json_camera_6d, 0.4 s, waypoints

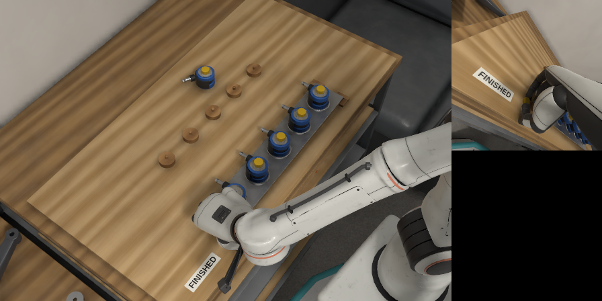R -2 198 1304, 17 38 91, -76 -53 37, 6, tips 24 47 154, 25 87 156, 9 62 101, -14 58 89, -31 56 81. Base. Camera 1190, -1 -58 -82
{"arm": {"position": [-0.002, 0.198, 1.304], "rotation": [-0.623, 0.758, -0.195, -0.763, -0.533, 0.366], "gripper": 0.006, "thumb": [0.024, 0.047, 0.154], "index": [0.025, 0.087, 0.156], "middle": [0.009, 0.062, 0.101], "ring": [-0.014, 0.058, 0.089], "little": [-0.031, 0.056, 0.081]}, "base": [0.000, 0.000, 0.000]}

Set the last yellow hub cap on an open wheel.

{"arm": {"position": [0.002, 0.174, 1.284], "rotation": [-0.618, 0.762, -0.192, -0.765, -0.527, 0.371], "gripper": 0.005, "thumb": [0.024, 0.046, 0.155], "index": [0.025, 0.085, 0.156], "middle": [0.009, 0.062, 0.100], "ring": [-0.015, 0.058, 0.089], "little": [-0.030, 0.056, 0.081]}, "base": [0.000, 0.000, 0.000]}
